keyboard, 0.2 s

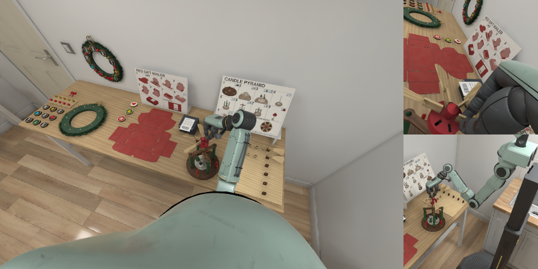R 33 654 478, -18 98 -3, -54 -7 84, 0, tips 20 46 148, 22 63 150, 8 54 76, -13 52 67. Base. Camera 936, 0 80 60, 100 0 0

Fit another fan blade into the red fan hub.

> w1 q1
